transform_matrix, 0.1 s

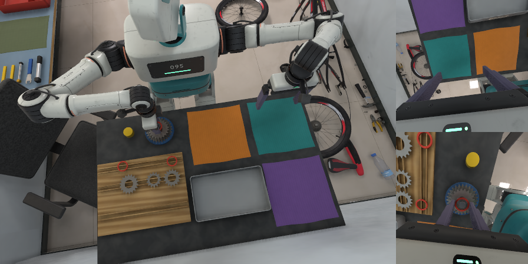R 291 -125 71, 0 -1 -100, -100 -1 0, 44. L 329 339 217, 0 0 -100, 0 -100 0, 128. Base. Camera 635 23 939, -32 2 -95, 15 99 -3
right matrix: 0.010 -1.000 -0.001 0.291 -1.000 -0.010 -0.006 -0.125 0.006 0.001 -1.000 0.071; gripper: 0.044
left matrix: 1.000 0.001 0.000 0.329 0.001 -1.000 -0.001 0.339 0.000 0.001 -1.000 0.217; gripper: 0.128
base: 0.000 0.000 0.000

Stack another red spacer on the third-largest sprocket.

right matrix: 0.011 -1.000 0.000 0.292 -1.000 -0.011 -0.005 -0.124 0.005 0.000 -1.000 0.066; gripper: 0.032
left matrix: 1.000 0.001 0.000 0.329 0.001 -1.000 -0.001 0.339 0.000 0.001 -1.000 0.218
